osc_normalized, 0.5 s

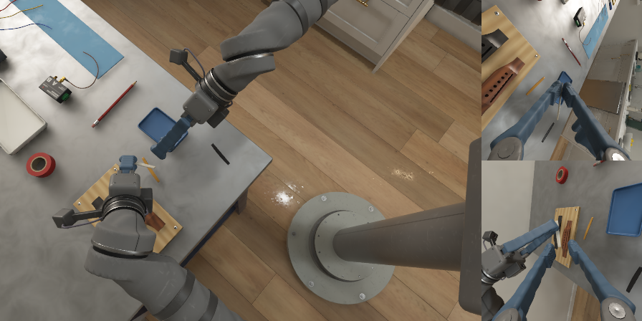R 684 17 161, 53 58 -62, -1 -72 -69, 26. L 753 69 133, 47 -59 -66, 4 -73 68, 2. Camera 475 172 735, 8 -28 -96, -96 -28 0

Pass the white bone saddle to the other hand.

[-0.019, -0.068, 0.033, 0.000, 0.000, 0.000, 0.58, -0.032, 0.130, -0.141, 0.429, -0.004, -0.267, 1.00]
